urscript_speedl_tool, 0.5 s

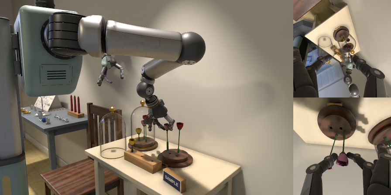R 95 304 998, 43 84 33, -75 13 65, 22, tips 0 -21 144, 23 91 138, 0 19 146, -23 91 138. L -184 87 1283, 40 87 -29, 91 -35 21, 55, tips 0 37 145, 23 -103 129, 0 -35 146, -23 -102 129. Base. Camera 465, 0 15 99, 100 1 0

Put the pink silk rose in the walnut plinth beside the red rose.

speedl(in_tool([0.013, 0.003, 0.020, -0.01, 0.00, 0.01]), a=5) # right
rq_move(224) # right
set_thumb([0.000, 0.000, 0.000]) # right
set_index([0.000, 0.000, 0.000]) # right
set_middle([0.000, 0.000, 0.000]) # right
set_ring([0.000, 0.000, 0.000]) # right
speedl(in_tool([0.000, 0.000, 0.000, 0.00, 0.00, 0.00]), a=5) # left
rq_move(144) # left
set_thumb([0.000, 0.000, 0.000]) # left
set_index([0.000, 0.000, 0.000]) # left
set_middle([0.000, 0.000, 0.000]) # left
set_ring([0.000, 0.000, 0.000]) # left
set_base([0.000, 0.000, 0.000])
